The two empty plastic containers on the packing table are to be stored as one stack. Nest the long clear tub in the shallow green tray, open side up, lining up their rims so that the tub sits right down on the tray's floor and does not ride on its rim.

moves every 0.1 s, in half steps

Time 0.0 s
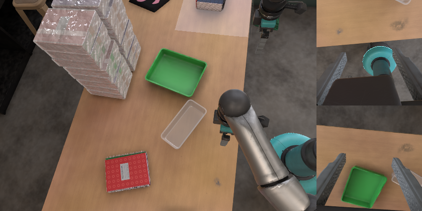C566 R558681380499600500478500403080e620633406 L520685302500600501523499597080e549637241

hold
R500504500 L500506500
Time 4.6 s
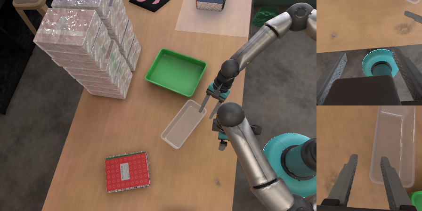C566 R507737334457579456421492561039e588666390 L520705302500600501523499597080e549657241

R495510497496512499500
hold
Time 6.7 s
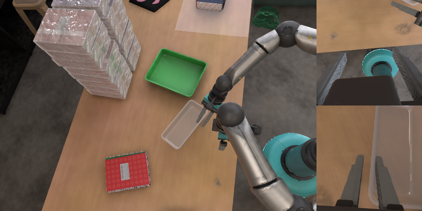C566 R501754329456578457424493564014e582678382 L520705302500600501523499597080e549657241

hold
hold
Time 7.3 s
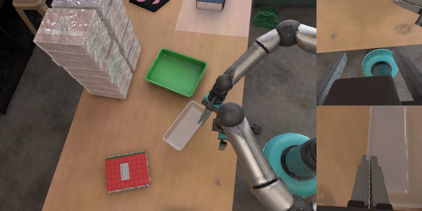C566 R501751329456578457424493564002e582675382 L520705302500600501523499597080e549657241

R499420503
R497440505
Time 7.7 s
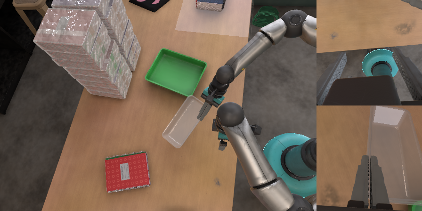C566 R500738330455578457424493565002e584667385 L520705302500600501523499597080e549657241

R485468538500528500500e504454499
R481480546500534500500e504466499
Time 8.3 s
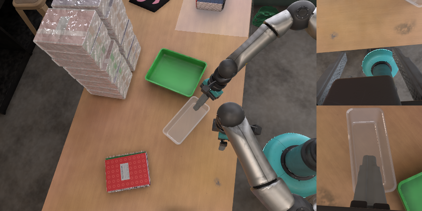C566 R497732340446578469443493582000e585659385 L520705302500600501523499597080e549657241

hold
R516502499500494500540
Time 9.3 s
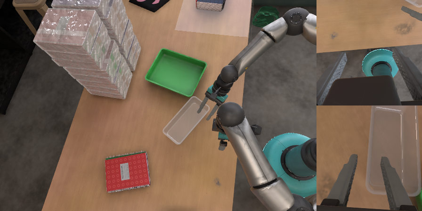C566 R505746336454579459428493569040e586671387 L520705302500600501523499597080e549657241

R486538490
R492520496
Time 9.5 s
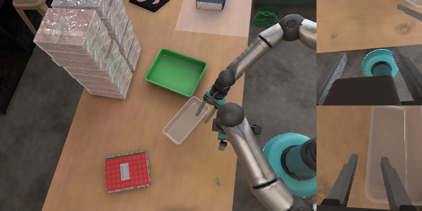C566 R502752334454579459427493568040e584675385 L520705302500600501523499597080e549657241

hold
hold
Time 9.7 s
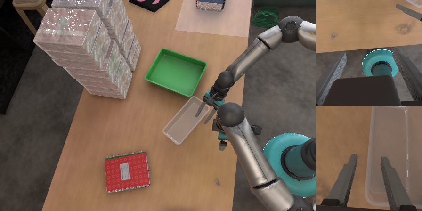C566 R502753334454579459427493568040e584675385 L520705302500600501523499597080e549657241

hold
R500500500500500500460
hold
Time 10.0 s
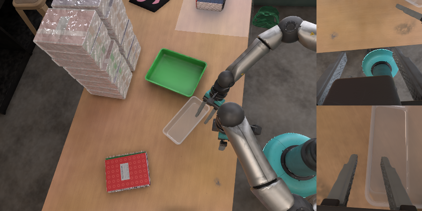C566 R502753334454579459427493568037e584675385 L520705302500600501523499597080e549657241

hold
hold
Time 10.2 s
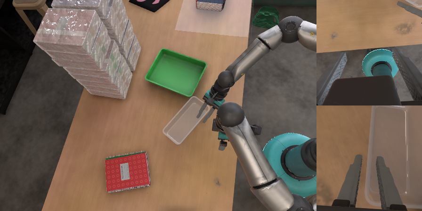C566 R502753334454579459427493568024e584675385 L520705302500600501523499597080e549657241

hold
hold
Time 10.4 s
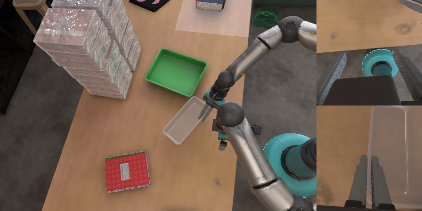C566 R502753334454579459427493568003e584675385 L520705302500600501523499597080e549657241

hold
hold
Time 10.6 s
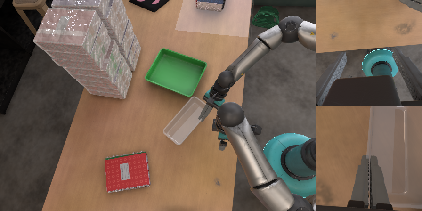C566 R502753334454579459427493568002e584675385 L520705302500600501523499597080e549657241

R500476500
R500436500
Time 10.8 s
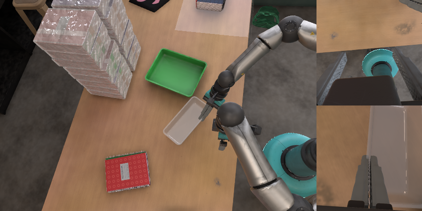C566 R502751334454579459427493568002e584674385 L520705302500600501523499597080e549657241

R499416503
R499428504
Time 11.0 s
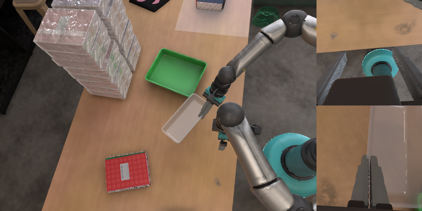C566 R502742334454579459427493568002e585669387 L520705302500600501523499597080e549657241

R493444513500506500500e508464506
R488456523500516500500e507460502
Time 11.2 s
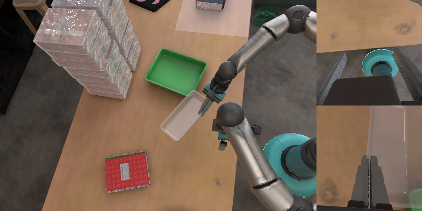C566 R502736336453579460429493570002e586665387 L520705302500600501523499597080e549657241

R482464535500526500500e506458498
R478476545500534500500
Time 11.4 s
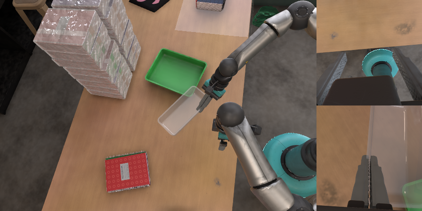C566 R500733338451579463433493574002e587661387 L520705302500600501523499597080e549657241

R474486550501536502500e503472495
R475492554501538502500e500494500
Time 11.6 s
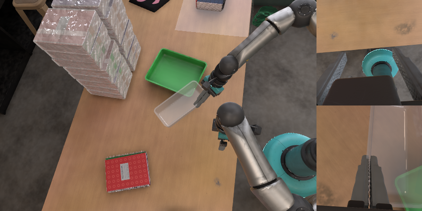C566 R497730344445579471446493584002e587657387 L520705302500600501523499597080e549657241

R476496556500538500500e499508503
R476500556500538500500e499514503
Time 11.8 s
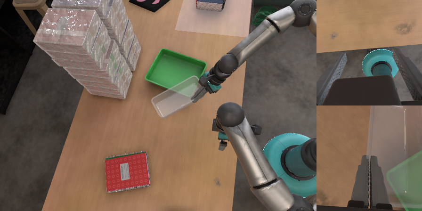C566 R495730349442578478456493589002e587658387 L520705302500600501523499597080e549657241

R473502555500538500500e495512497
R475504554500538500500
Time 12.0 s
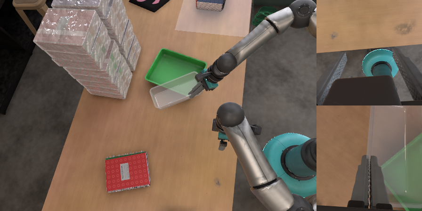C566 R492730356440579488472493596002e587660387 L520705302500600501523499597080e549657241

R477504553501536502500
R478506555503538501500
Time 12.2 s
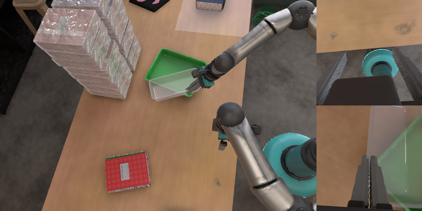C566 R489730362438579496486493599002e586660386 L520705302500600501523499597080e549657241

R478508555502538499500
R477510553500536500500e482518483
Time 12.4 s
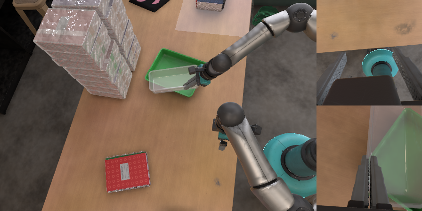C566 R487731368439579506500493600002e584660383 L520705302500600501523499597080e549657241

R479512553501536502500e483528485
R479514553501538502500
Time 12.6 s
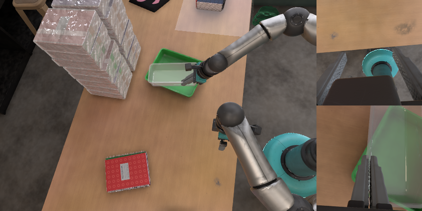C566 R484733374440579514513493599002e582663382 L520705302500600501523499597080e549657241

R481516548502538499500
R484516543502538499500
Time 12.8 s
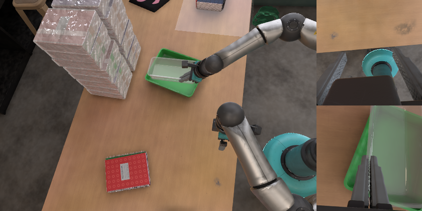C566 R482735379443579522527493596002e579666378 L520705302500600501523499597080e549657241

R488516535501534502500
R493516525501528502500
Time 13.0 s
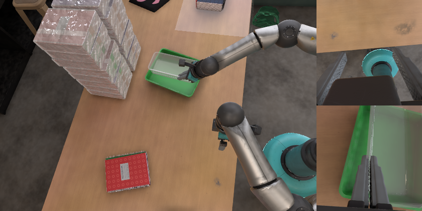C566 R481736383446579529540493591002e577668375 L520705302500600501523499597080e549657241

R497512516502518499500
R497504505502508499500
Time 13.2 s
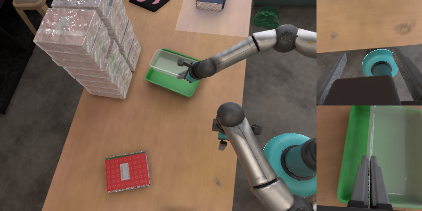C566 R480738385448579533546493589002e575670372 L520705302500600501523499597080e549657241

hold
hold
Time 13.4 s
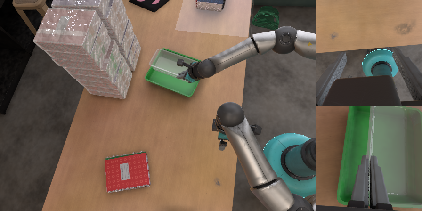C566 R480738385449579535548493588002e575671371 L520705302500600501523499597080e549657241

R500518500
R500536500
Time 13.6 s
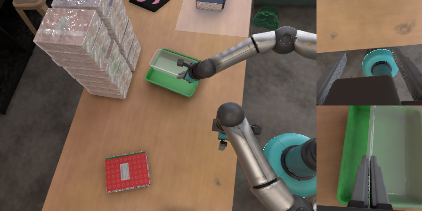C566 R480738385449579534548493588002e575671371 L520705302500600501523499597080e549657241

R500548500
R500546500
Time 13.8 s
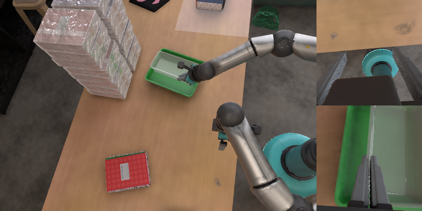C566 R480744385449579534548493588002e574675370 L520705302500600501523499597080e549657241

R499540498
R500530500
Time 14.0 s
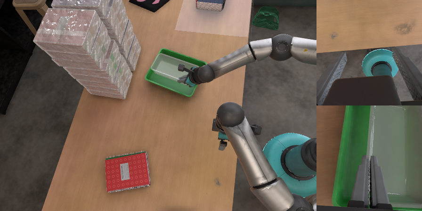C566 R480749385449579534548493588002e574678369 L520705302500600501523499597080e549657241

R500520500
R500512500
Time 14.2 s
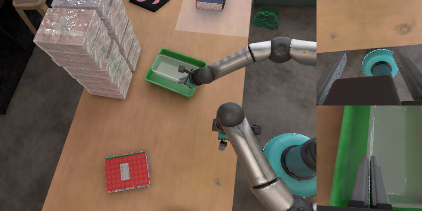C566 R480751385449579534548493588002e574680368 L520705302500600501523499597080e549657241

R500506500
hold
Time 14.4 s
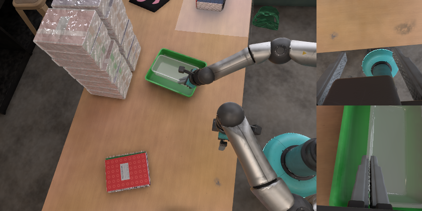C566 R480752385449578535548493588002e574680367 L520705302500600501523499597080e549657241

hold
R500502500500500500522
hold
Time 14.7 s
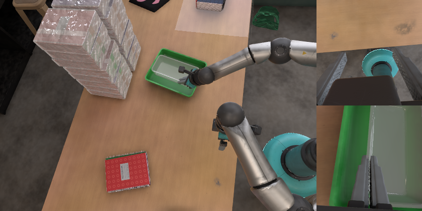C566 R480752385449578535548493588003e574680367 L520705302500600501523499597080e549657241

hold
R500500500
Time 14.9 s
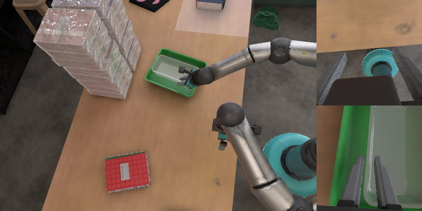C566 R480752385449578535548493588021e574680367 L520705302500600501523499597080e549657241

hold
hold
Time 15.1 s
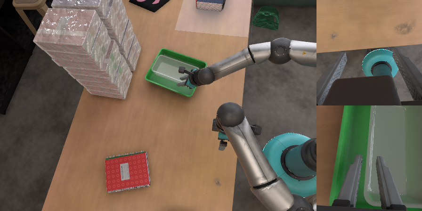C566 R480752385449578535548493588024e574680367 L520705302500600501523499597080e549657241

R507482496500500500516
R517448486
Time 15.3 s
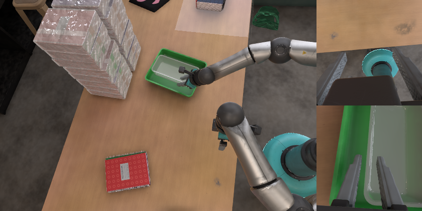C566 R481751385449578534548493588030e574679369 L520705302500600501523499597080e549657241

R526418481
R532406475
